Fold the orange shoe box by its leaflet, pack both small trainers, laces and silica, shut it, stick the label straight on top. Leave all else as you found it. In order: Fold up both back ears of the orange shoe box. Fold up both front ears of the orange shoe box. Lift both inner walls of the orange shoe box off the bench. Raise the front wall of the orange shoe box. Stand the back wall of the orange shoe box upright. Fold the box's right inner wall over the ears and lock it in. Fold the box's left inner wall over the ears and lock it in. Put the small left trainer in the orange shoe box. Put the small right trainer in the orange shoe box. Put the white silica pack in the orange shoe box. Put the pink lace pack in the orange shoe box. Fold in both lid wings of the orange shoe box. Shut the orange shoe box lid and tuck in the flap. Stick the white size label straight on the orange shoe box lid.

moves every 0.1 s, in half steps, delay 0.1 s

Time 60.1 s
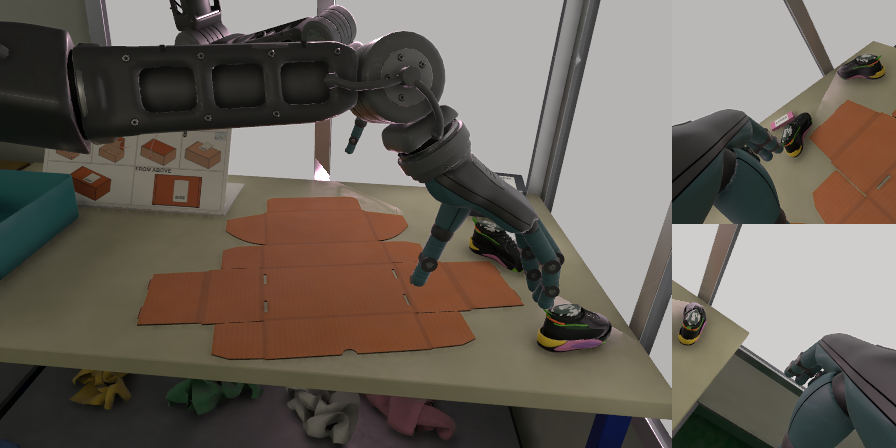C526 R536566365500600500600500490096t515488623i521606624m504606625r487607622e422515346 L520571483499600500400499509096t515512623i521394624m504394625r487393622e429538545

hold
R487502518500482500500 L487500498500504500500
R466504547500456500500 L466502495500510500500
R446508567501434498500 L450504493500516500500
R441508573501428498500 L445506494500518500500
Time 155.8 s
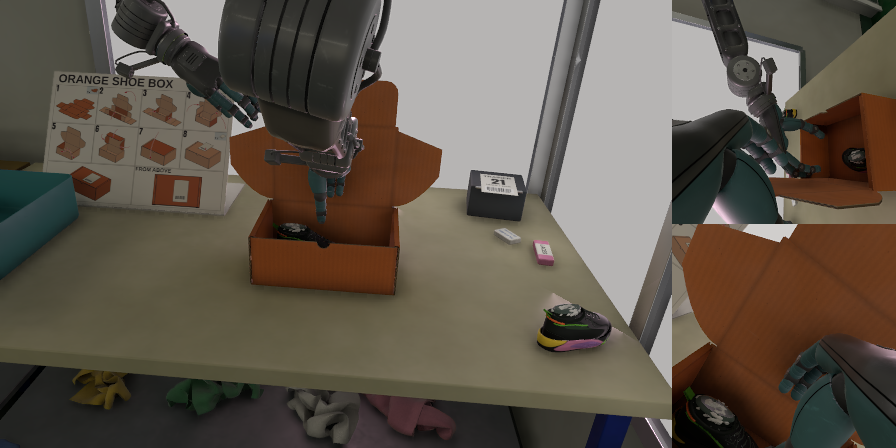C526 R500589464501597523504477597060t515510624i521584625m504585625r488585621e502508348 L454557484554577535440505580065t515493624i521413625m504413625r487413621e394487569

R634498443480484497500t500495500i500505500m500504500r500504500
R631498440478484499500t500495500i500504500m500504500r500504500
R634500440477484498500i500503500m500504500r500504500e650438496
R633502442477484498500e625434506
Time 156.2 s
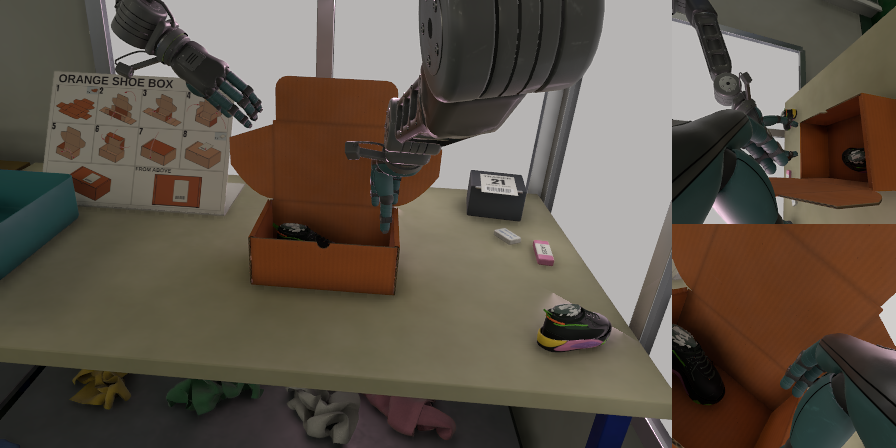C526 R527588452500600508493492599071t515504624i521590625m504589625r488590621e535499344 L454557484554577535440505580065t515493624i521413625m504413625r487413621e394487569

R630504442477484498500e602436511
R631506440477484498500e579444511
R630510442478484496500
R627514442478484496500
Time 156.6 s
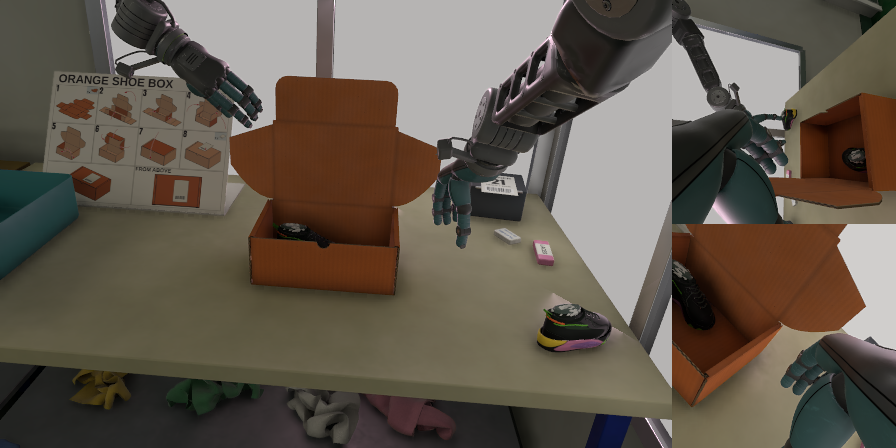C526 R553589439502600492481508598073t515503624i521591625m504591625r488592621e552488346 L454557484554577535440505580065t515493624i521413625m504413625r487413621e394487569

R627514442479484495500
R627516442479484495500
R629518444479484495500
R629520444479484495500
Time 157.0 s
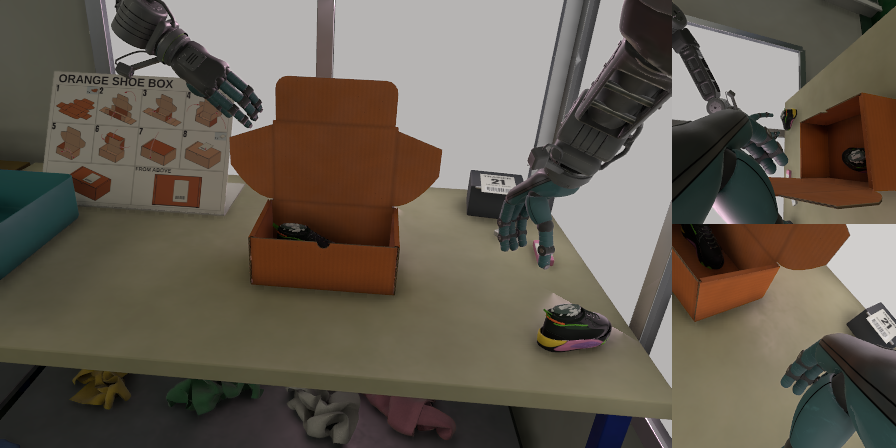C526 R579592426508597478471523593073t515503624i521591625m504591625r488592621e557488349 L454557484554577535440505580065t515493624i521413625m504413625r487413621e394487569

R619518446480484493500
R576512464486490495500
R530504487
hold
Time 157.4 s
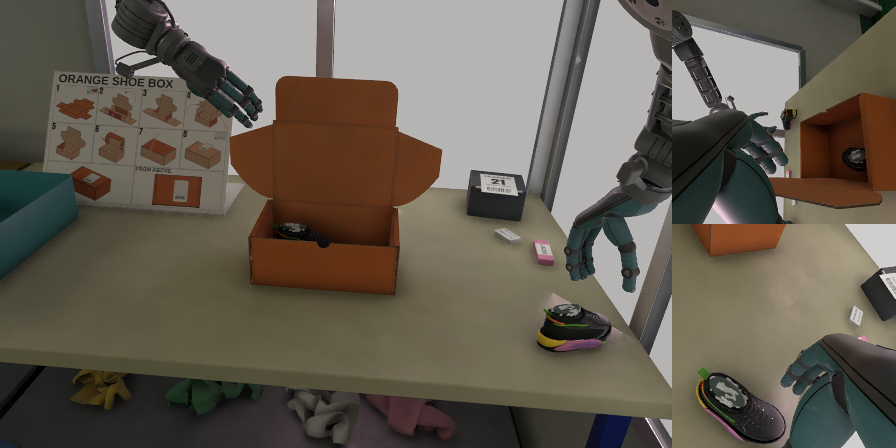C526 R599595417512594468464534587073t515503624i521591625m504591625r488592621e560492353 L454557484554577536440505580065t515493624i521413625m504413625r487413621e394487569

hold
hold
R482530494
R464560491
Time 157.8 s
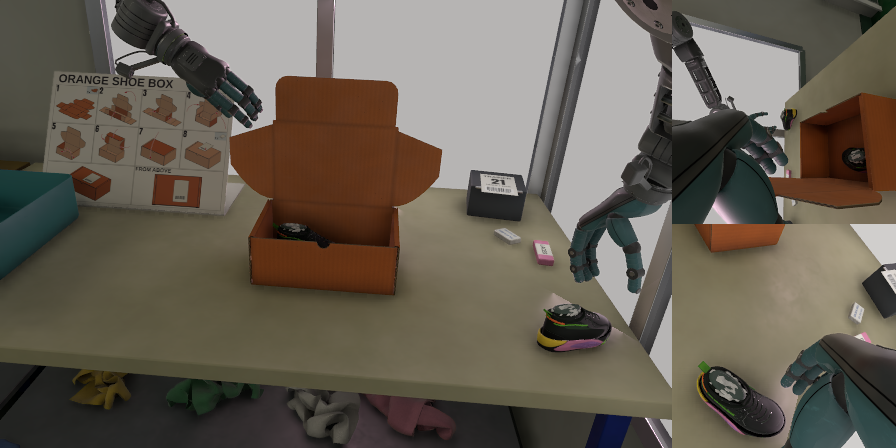C526 R599595417513594468464534587073t515503624i521591625m504591625r488592621e559493353 L454557484554577536440505580065t515493624i521413625m504413625r487413621e394487569

R457574491500502500500
R469566492
R482556494501502498500
R492546497
